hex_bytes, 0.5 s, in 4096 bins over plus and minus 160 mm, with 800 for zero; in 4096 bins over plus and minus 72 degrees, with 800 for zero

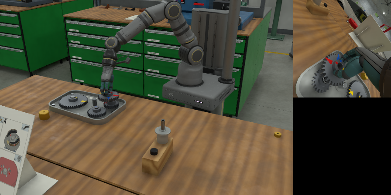R -176 570 1240, 1 100 0, -31 0 -95, 32, tips 13 17 104, 18 62 105, 3 62 105. Base. Camera 669, 0 43 90, 100 1 0

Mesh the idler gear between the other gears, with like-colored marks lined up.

52279F8718017FB793C9E800800800800800800800800800800800800
